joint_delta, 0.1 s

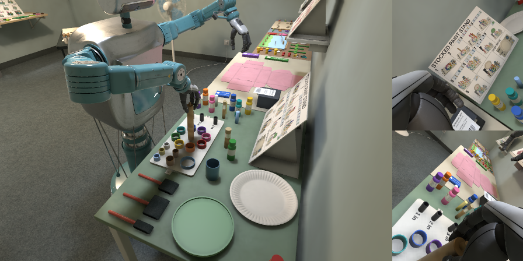R joints 117 39 -109 124 96 -39 0, 392 -39 939, 1 0 -100, 13 99 0, 20, tips 15 29 124, 21 64 126, 4 64 125. L joints 114 88 -78 117 94 -77 14, 448 385 1072, 0 0 -100, -96 29 0, 43, tips 15 -18 124, 21 -76 126, 4 -77 125. Torso joints 240. Base. Camera 777 -722 1419, -37 70 -61, 89 45 -1

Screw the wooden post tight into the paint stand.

R504507513574279450857485t502517494i499485495m500494498 L504498504500502493502500t500500500i500500500m500500500 T497 B500500500
